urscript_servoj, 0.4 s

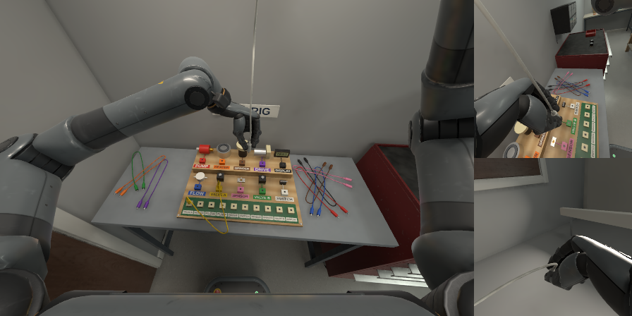R joints 78 48 -11 112 69 -56 2, 525 -27 772, 74 53 -42, 1 61 79, 4, tips 18 37 124, 24 58 125, 6 57 125, -14 43 57. L joints 65 53 -48 120 92 -67 29, 470 -36 318, -31 -16 -94, -57 82 5, 7, tips 17 -32 124, 24 -57 125, 6 -55 125, -13 -40 66. Torso joints 749. Base. Head 0 49. Camera 129 0 642, 66 0 -75, 0 -100 0
servoj([1.3636, 0.8461, -0.1850, 1.9611, 1.2002, -0.9707, 0.0338]) # right
rq_move(244) # right
set_thumb([0.018, 0.037, 0.124]) # right
set_index([0.024, 0.058, 0.125]) # right
set_middle([0.006, 0.057, 0.125]) # right
set_ring([-0.014, 0.043, 0.057]) # right
servoj([1.1424, 0.9278, -0.8335, 2.0997, 1.6082, -1.1759, 0.5143]) # left
rq_move(237) # left
set_thumb([0.017, -0.032, 0.124]) # left
set_index([0.024, -0.057, 0.125]) # left
set_middle([0.006, -0.055, 0.125]) # left
set_ring([-0.013, -0.040, 0.066]) # left
set_torso([0.749])
set_base([0.000, 0.000, 0.0000])
set_head([-0.0001, 0.8485])

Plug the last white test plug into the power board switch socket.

servoj([1.3588, 0.8489, -0.1802, 1.9631, 1.2129, -0.9745, 0.0275]) # right
rq_move(255) # right
set_thumb([0.019, 0.050, 0.119]) # right
set_index([0.024, 0.050, 0.121]) # right
set_middle([0.006, 0.051, 0.122]) # right
set_ring([-0.013, 0.042, 0.056]) # right
servoj([1.1417, 0.9288, -0.8329, 2.0998, 1.6090, -1.1760, 0.5131]) # left
rq_move(255) # left
set_thumb([0.018, -0.049, 0.119]) # left
set_index([0.023, -0.047, 0.122]) # left
set_middle([0.006, -0.050, 0.122]) # left
set_ring([-0.013, -0.040, 0.062]) # left
set_base([0.000, 0.000, 0.0002])
